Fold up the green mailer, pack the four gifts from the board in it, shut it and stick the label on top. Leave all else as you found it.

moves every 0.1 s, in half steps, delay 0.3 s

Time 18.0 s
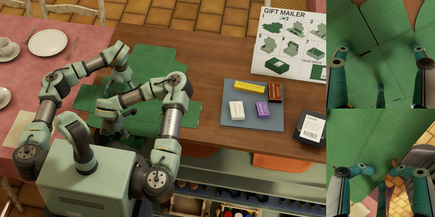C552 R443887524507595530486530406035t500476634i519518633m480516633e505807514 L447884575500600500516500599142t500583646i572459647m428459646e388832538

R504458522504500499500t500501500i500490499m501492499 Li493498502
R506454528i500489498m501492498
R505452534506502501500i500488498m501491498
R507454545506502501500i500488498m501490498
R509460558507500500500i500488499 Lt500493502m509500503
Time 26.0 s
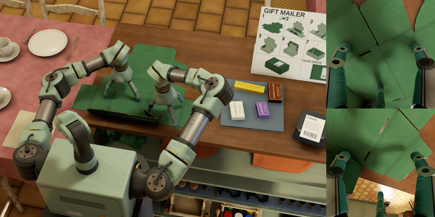C552 R496876537514599495599485492142t500417646i571541646m429541647e536793498 L447884575500600500515500599142t500582646i571459646m428459646e388832538

R498502501
hold
hold
Lm520507506
R502500503t500505500i496498500m504498500
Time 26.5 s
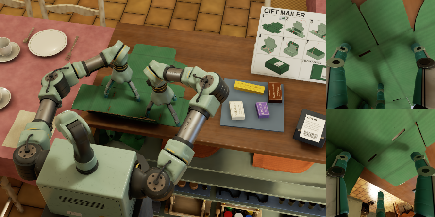C552 R494877538515599494598486511142t500418647i571541646m429541647e534794499 L447884575500600500515500599142t500582646i571459646m429459647e388832538

R514496522501502502500t500512500i489494500m510494500 L502554493
R529492541504506505500t500512500i490494500m510495500 L505554496m520507505
R553490543508516511500t500509500i490494500m509495500 Li482504505m520508505
R570490533513524518500t500506500i490494500m509495500
R574478525516532518500t500505500i490494500m509495500
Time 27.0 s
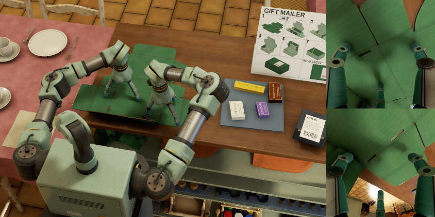C552 R495877541514599494599487509127t500429647i561536647m438536647e535794499 L447884575500600500515500599142t500582647i571459646m429458647e388832538

R565460523514538515500t500505500i490494500m509495500 Lm520510506
R544438529510542510500t500507500i490494500m509495500 Lm519511506
R527426532506546505500t500508500i490494500m509495500 Li483506505m519512506
R514434532504548502500t500508499i490494498m509495499 Lt500493502m519513506
R509450528501550502500t500508500i490494494m510494498 Lt500494502
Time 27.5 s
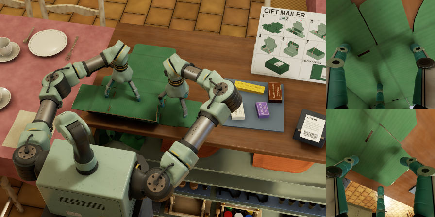C552 R507872546504600501599497490102t500437647i548528647m450529647e544796492 L447884575500600501514499599142t500581647i571458646m430456646e389832538

R508470527500550500500t500508500i490494490m510494493 Lm519514506
R506480525500550500500t500509500i489494488m510494490e482488509 Li483507505
R505488524500548500500t500511495i490495491m511494488e481490512 Lm518515506
R505492524501548502500t500512491i491495496m510494492 Lm518515507
R505494524501548502500t500512488i493496499m509495496 Lt500494502m518516507
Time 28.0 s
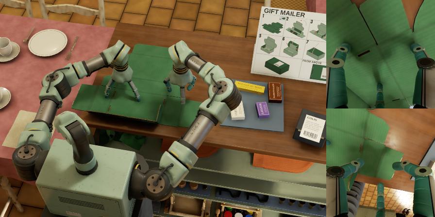C552 R509861552502600503590499456068t500450647i532518639m465520642e544791491 L447884575500600500515500599142t500581647i571458646m430456646e389832538

R505498524501550502500t500512491
R504500522501550502500t500509495m504498500 L504554495m518517507
R504502522501548502500t500507498 Lt500494503i484507505
R504502522501548502500t500505499
R505504524501548502500t500500501 Lm518517507
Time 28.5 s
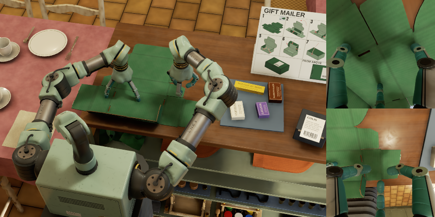C552 R510859556503600502567500425035t500471634i520512633m479512633e540790494 L447884575500600500515500599142t500581646i570458647m429457646e389832538

R505506524500550503500t500498500i494496496m506496496 Li484507505
R505508524500550503500t500502500i501500500m500499500 Lm518518506
R505510524500548503500i501501500m499500500 Lt500495502
R506512525500548503500i503502502 Li484508505
R505514526501548504500 Lm517518506
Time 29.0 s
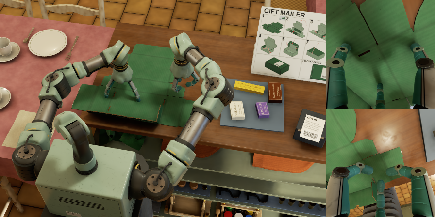C552 R510859560502600502540501408029t500473633i517510631m482510631e538792496 L447883575500600500515500599142t500581647i571459647m430458647e389832538

R505514526499548506500 Lm517519506
R505518526499548506500 Lt500495501
R505520526499548506500
R503524528500550507500
R503526528500548507500 Lt500495502
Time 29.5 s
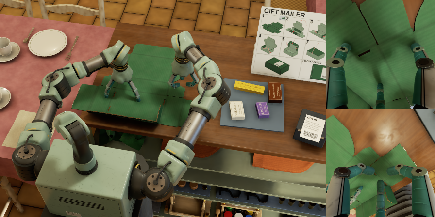C552 R511862565499600502503502400030t500476633i520512633m480511632e535795499 L447883575500600500515500599142t500582647i571459647m429458647e389832538

R503528528499548508500 Li485507505m517519506
R503528528499548508500
R503532528499548508500
R504536529499548508500
R505548526499546508500 Lt500494503
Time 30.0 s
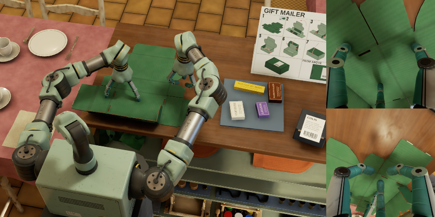C552 R511866569496600502472501404030t500476633i520512633m480511632e534800502 L447884575500600500515501599142t500582646i571459647m429458647e389832538

R504556525499542506500 Lm516520506
R504562519499530506500 Lt500493503
R505562514500518503500
R506558508
R506554505
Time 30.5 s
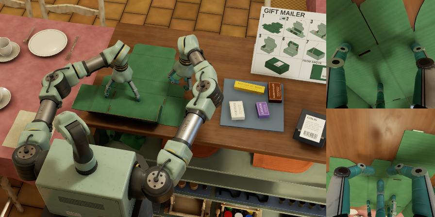C552 R511874574491600504442498418030t500476633i520512633m480511632e531807505 L447883575500600500515500599142t500582647i571459647m429459647e389832538

R494538505
R482522506 Lt500494502
R478508507501500504500
R484502505502500509500
R494498505502500516500 Li486506505
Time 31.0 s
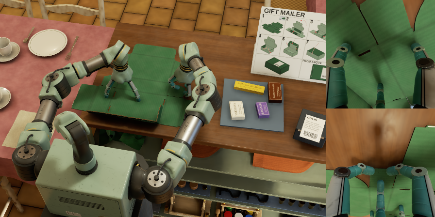C552 R510885576490599504438497422030t500476633i520512633m480511632e530814506 L447883575500600500515500599142t500582647i571459647m429459647e389832538

R500494503504500522500 Lm516521506
R502488503502500519500
R501480502 Li486506505
R497474502499500506500
R494470502
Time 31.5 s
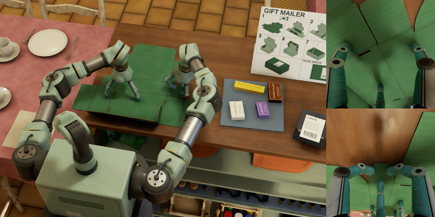C552 R508884576481598506438493422030t500476633i520512633m480511632e533816505 L447883575500600500515500599142t500582647i570459647m429459647e389832538

R490468503500500503500 Lm515521506
R485464504 Li487506505
R478462504501500504500
R471462504
R458468504500500507500
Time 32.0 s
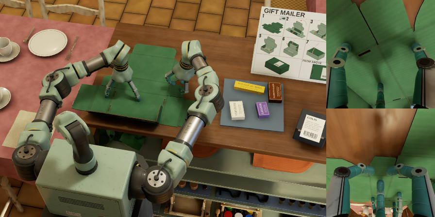C552 R506878576478597506439491422030t500476633i520512633m480511632e533814505 L447883575500600500515500599142t500582647i570459647m429459647e389832538

R445478507500498507500 Li487506504
R436492508502498513500
R433506511503500518500 Li488506504
R434514512502500523500 Lm515521506
R435520514502500526500 L503554498i488506504
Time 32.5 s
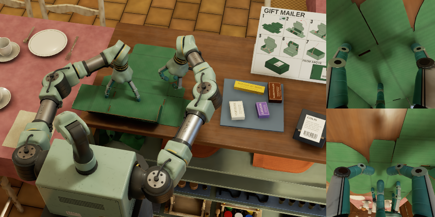C552 R496871577474596507440489421030t500476633i520512633m480511632e530810506 L447883575500600500515501599142t500582647i570459647m429459647e389832538

R437528513502498526500
R442540513504500525500
R454552512502500523500
R467558510503500520500
R480546507 Li489505504
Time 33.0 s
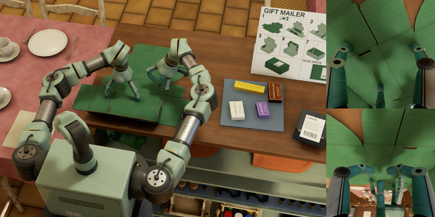C552 R482875579458590509443481420030t500476633i520512633m480511632e528817508 L447883575500600500515501599142t500582646i570459647m429459647e389832538

R494524505 Li489505503
R508488501500500500500
R522462499499500496500
R532444496499500488500
R539438496498500484500
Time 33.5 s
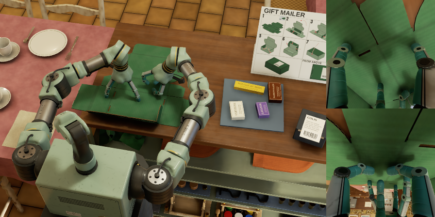C552 R477882580450586510444477420030t500476633i520512633m480511632e528824508 L447884575500600500515500599142t500582647i570459647m429459647e389832538

R548434494496502475500
R552436493494502472500
R542454496495502476500 Li490506504
R524476499
Lm514522505
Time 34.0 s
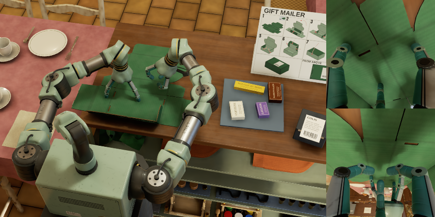C552 R485870578462592509441483421030t500476633i520512633m480511632e529812507 L447884575500600500515500599142t500582647i570459646m429459647e389832538

hold
Lt500493503
hold
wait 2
R504504505 Li490505505m514521506
R504506505
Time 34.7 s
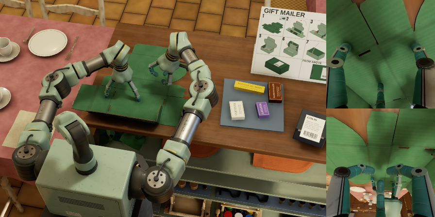C552 R488866578467594508440486421030t500476633i520512633m480511632e528809507 L447884575500600500515500599142t500583647i571459646m429459647e389832538

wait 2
Li491505503
Lt500494502
hold
R507486502499500496500
R511458502498500487500 Li491504503
R514444502497500482500 Lm513521505
R510458503
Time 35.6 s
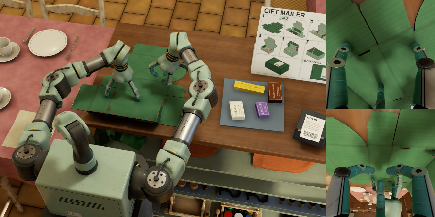C552 R488867578468594508440486421030t500476633i520512633m480511632e528809507 L447883575500600500515501599142t500582647i570459647m429459647e389832538

R507482502
hold
Li492504503
hold
R507504502
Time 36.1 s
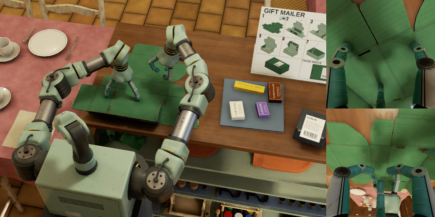C552 R490859578475597506439490422030t500476633i520512633m480511632e525803507 L447883575500600500515500599142t500582647i570459647m429459647e389832538

R535520496498502494500
R568538491496504491500
R594552485495506486500
R604558485494506485500
R594562485494506485500
R578566487493504488500
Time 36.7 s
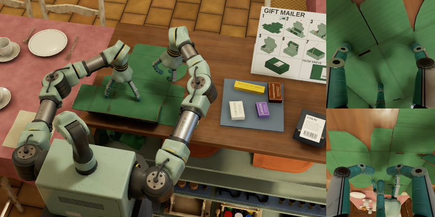C552 R498864576480598505437491423030t500476633i520512633m480511632e528804506 L447883575500600500515500599142t500582647i570459647m429459647e389832538

R554568492
R533566498496502495500 Li493504502
R516562501
R508560501
R505556504 Lt500494502
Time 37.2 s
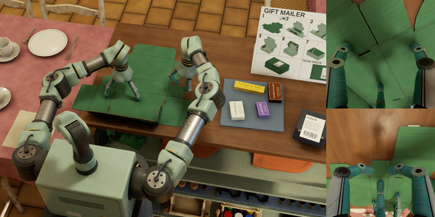C552 R512875573487599502435493425030t500476633i520512633m480511632e533808504 L447883575500600500515500599142t500582647i571459647m429459647e389832538

R504552502 Li493504503
R494536505
R480520507 Lm512521505
R478510507501500504500 Li493504504
R480508507502500509500
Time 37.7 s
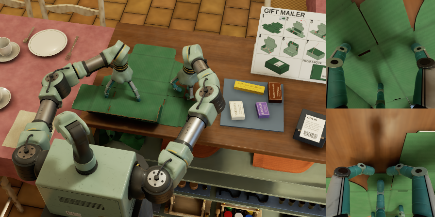C552 R514887573488599502434494425030t500477632i520512632m480511632e534816505 L447884575500600500515500599142t500583646i571459646m429459647e389832538

R488506504503500518500
R489502506504498522500
R489494506503498520500 Li492503503m511520505
R486486505
R484476505i501502501
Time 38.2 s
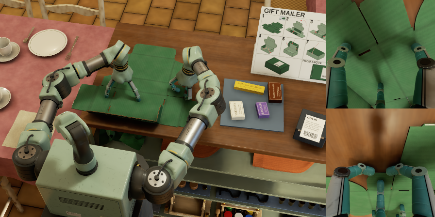C552 R512887573482598505433491426030t500477632i520510632m480511632e536817504 L447883575500600499515501599142t500583646i571460647m430460647e389832538

R480468507501496504500i500502501
R475464506501496504500
R469462508499496506500t500501501 Lt500493503m510520505
R462460509t500502501
R453462511499498506500
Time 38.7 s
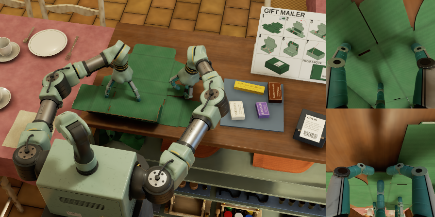C552 R511883573477597505434488426031t500476633i521511633m480511632e537816503 L447883575500600499516501599142t500583646i571459647m430459647e389832538

R438470511500498507500i499502501
R427482513500496510500 Li492503502m510519504
R415500514501496514500t500502501
R411520515500496520500t500501500i497500500m502499499
R412538513500498523500t500502499i495498499m506497497 Lm509519505
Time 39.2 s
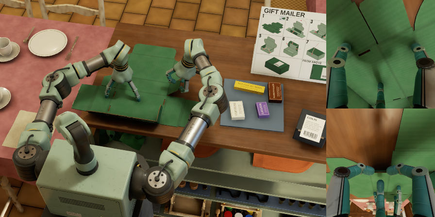C552 R505872575474596507434488426031t500476632i521511632m480511632e535811503 L447883575500600499516501599142t500583647i571459647m430460647e389832538

R421550515501498524500t500503500i494495499m509495495 Li492502503
R432534519505500526500t500498501i504501503m498502501 Lm510518505
R441534515506500525500i506503505m495503503
R447546513506500525500t500496504m497502501
R460556510504500522500i505504504m499500500 Lt500494502i493504503
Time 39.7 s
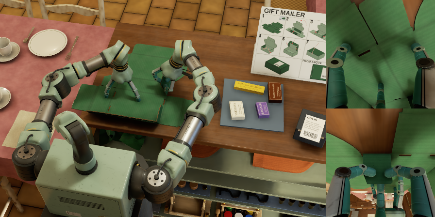C552 R487877577460591508438479424022t500480630i515508629m483510632e531817506 L447884575500600500516500599142t500582647i570458646m429460647e389832538

R479546508t500500501 Lm510518504
R492524506m500500499
R506498501499500498500 Lt500494502
R516478498498500494500i503500502 Li493504504m510517505
R528456497497500490500i503500502
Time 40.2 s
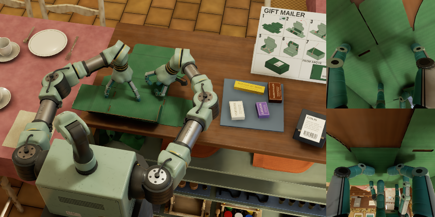C552 R480883579448585511441474424031t500478632i520513632m480512633e531826507 L447884575500600500516500599142t500582647i571459646m429460647e389832538

R542438496496500485500
R552432493495500476500i500499500
R557430492493500470500i499499499 Li493505503
R548424494493500468500i498499499
R535424496493500470500i498499499
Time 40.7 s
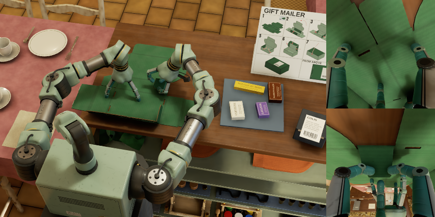C552 R485875578456589509439477424032t500477633i522513634m480512632e532818506 L447883575500600500516500599142t500582647i571458647m429459647e389832538

R520442500496500478500
Li493505502
hold
Li494505502
Lt500494503m509517505
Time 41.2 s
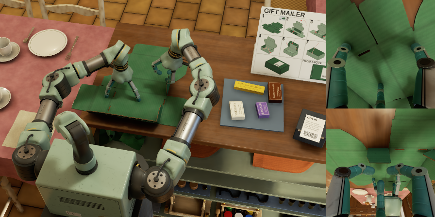C552 R492862576472596506436486425031t500477633i521511633m480512632e529806506 L447883575500600500516500599142t500582646i571459647m429459647e389832538

hold
Li493506503
R518502487t500492499i506504499m493504500
R546502461499500498500e556484465 Lt500494502
R572504433498500497500 Li493506504
R586508415498500494500t500498500
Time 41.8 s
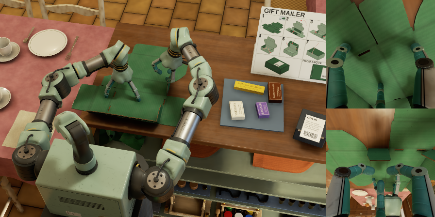C552 R492861576473596506435487425031t500477633i520511633m480512632e528805506 L447883575500600500516500599142t500582647i571459646m429459647e389832538

R587514407496500491500 Lt500495502
R583518405496500488500
R579524405495500484500
R577532409495500484500
R575546421496500485500 Lm508516504
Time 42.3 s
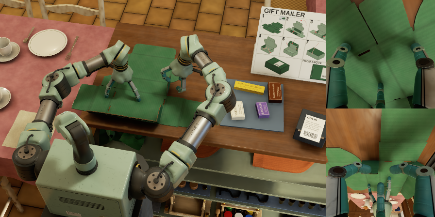C552 R507863561477597505435489425046t500469632i526515632m473516632e547801492 L447883575500600500516500599142t500582647i571459647m430459647e389832538

R570562437496500491500
R563576457495500494500 Lt500495501
R555588476
R543582490
R523566498 Lt500495502
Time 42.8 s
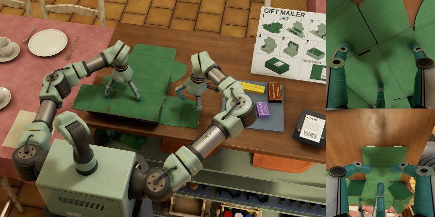C552 R521869545486599504434494425046t500469632i526515632m473516632e558802481 L447883575500600500516500599142t500582647i571459647m430460647e389832538

R510548500500500500500 Lm507516504
R501538504
R491530504
R477520510 Lt500494503m507515504
R470510510501500502500
